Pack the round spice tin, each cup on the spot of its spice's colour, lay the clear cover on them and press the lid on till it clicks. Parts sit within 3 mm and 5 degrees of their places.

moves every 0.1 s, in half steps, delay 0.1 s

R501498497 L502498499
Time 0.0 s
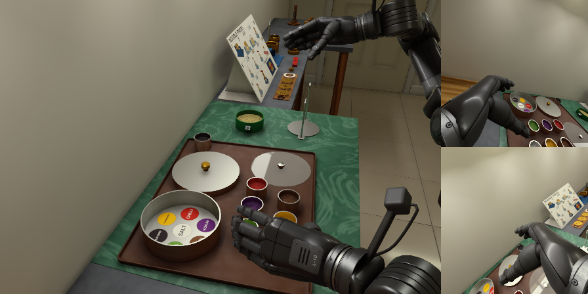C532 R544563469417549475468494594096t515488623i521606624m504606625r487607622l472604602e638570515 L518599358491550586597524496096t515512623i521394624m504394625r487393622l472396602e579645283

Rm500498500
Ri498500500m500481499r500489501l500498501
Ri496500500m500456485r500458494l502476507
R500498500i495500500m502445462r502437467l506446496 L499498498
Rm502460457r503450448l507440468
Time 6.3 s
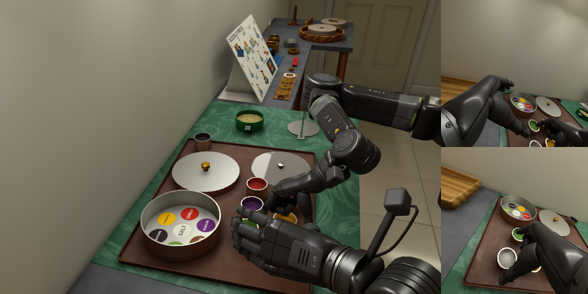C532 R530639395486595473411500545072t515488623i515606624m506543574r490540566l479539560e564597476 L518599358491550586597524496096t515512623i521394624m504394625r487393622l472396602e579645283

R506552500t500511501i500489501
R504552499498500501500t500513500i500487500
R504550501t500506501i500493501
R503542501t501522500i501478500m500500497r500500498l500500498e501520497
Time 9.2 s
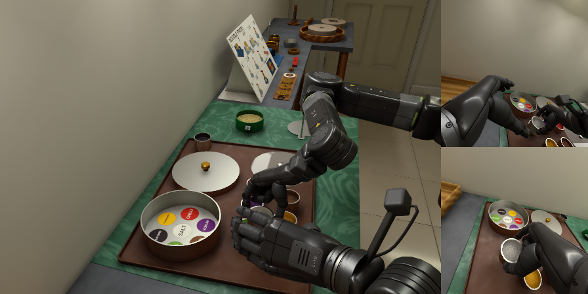C532 R515635400481595476422500563035t516512624i515580625m506544564r490541557l478540552e562595473 L518599358491550586597524496096t515512623i521394624m504394625r487393622l472396602e579645283

R393502540501532502500t502533493i504468492r500502500e486502467
R393500540501532502500i504468492r500501499e486498460
R391500539501532502500e481500447
R398502536501530502500t502531493i502470492m500500499l500501499e481502441
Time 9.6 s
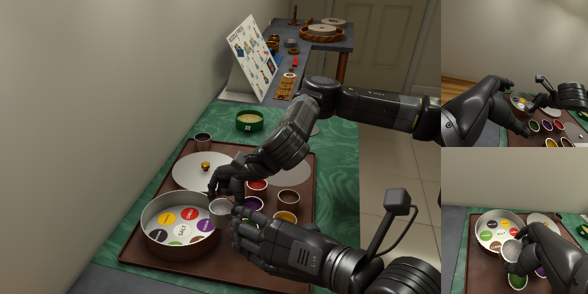C532 R494635408477595480437501578034t516513624i516579625m506545563r490543557l478541552e560595466 L518599358491550586597524496096t515512623i521394624m504394625r487393622l472396602e579645283

R411508531501526502500t502528494i502472493r500501499e483506440
R427508528501520502500t502525495i502475495e487504445
R448512521t501522496i502478496
R469508515t501520497i502480497
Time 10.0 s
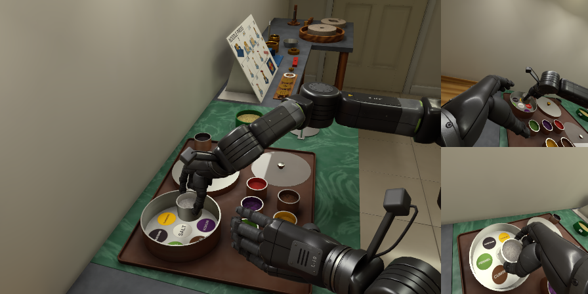C532 R476637414474595485452501588034t515513624i515579625m506545563r490543556l478542551e557596456 L518599358491550586597524496096t515512623i521394624m504394625r487393622l472396602e579645283

R486504509t501519497i502482497
Rt501518498
Ri502482497
Rt501521497i502480497
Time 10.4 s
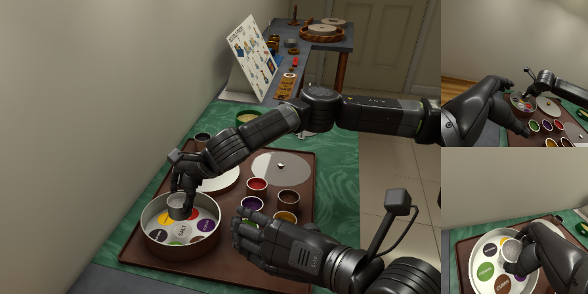C532 R471638416474595485453500588034t515512624i515579625m506545563r490543556l478542551e556597453 L518599358491550586597524496096t515512623i521394624m504394625r487393622l472396602e579645283

Rt501524496i502477496
Rt501526495i502476495
hold
Rt502525496
R503500501
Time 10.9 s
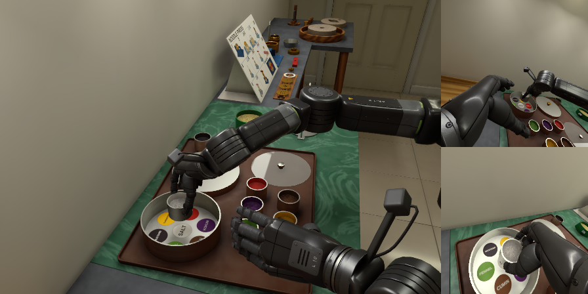C532 R471638416473595485453500588034t515513624i514579625m506545563r490543556l478542551e556597453 L518599358491550586597524496096t515512623i521394624m504394625r487393622l472396602e579645283

R503512501t501523496i503478496
R504526501
R504542501t501521497i503479497
R503548501
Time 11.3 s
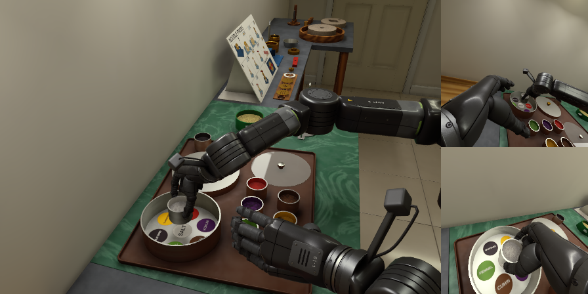C532 R472642415473595485453500588034t515513624i515579625m506545563r490543556l478542551e556598453 L518599358491550586597524496096t515512623i521394624m504394625r487393622l472396602e579645283

R501546502t501523496i502478496
R501540502
R503528501
R503520501
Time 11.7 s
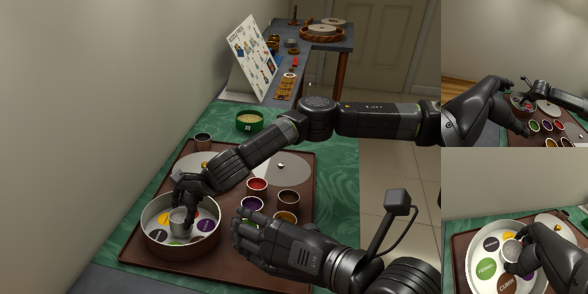C532 R471651415473595485453500588034t514513624i515579626m506545563r490543556l478542551e556603453 L518599358491550586597524496096t515512623i521394624m504394625r487393622l472396602e579645283

hold
R503502501
hold
hold
hold
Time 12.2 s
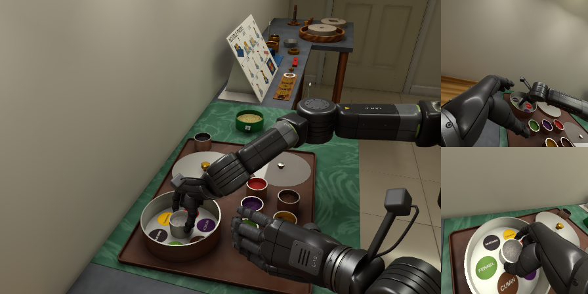C532 R472653415473595486453500588035t514512624i515580626m506545563r490543556l478542551e556605453 L518599358491550586597524496096t515512623i521394624m504394625r487393622l472396602e579645283

Rt501512499i500488499
R503496501t499500500i500499500
Rt500499500i500501500
R503494501t500499500i500501500
R503472501t500499500i500502500
R503448508t500498500i500502500e502470506
R505436532498502501500t500496500i500505500m500499504r500498504l500498503e505462526
R510442564t501497500i500504500m500499506r500499503l500499503
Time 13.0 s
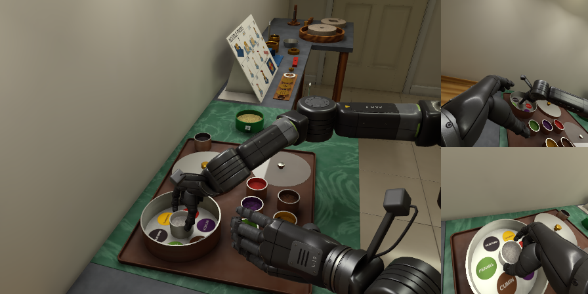C532 R472648415473595485453500588039t514510624i515582626m506545563r490543556l478542551e556602453 L518599358491550586597524496096t515512623i521394624m504394625r487393622l472396602e579645283

R512464595500504500500m500501507r500498507l501497504
R511482610m500500506r500500504l501499505
R514496618500504500500m500500505r500500504l500500503
R515500620m500499504r500500502l500500503e536500583
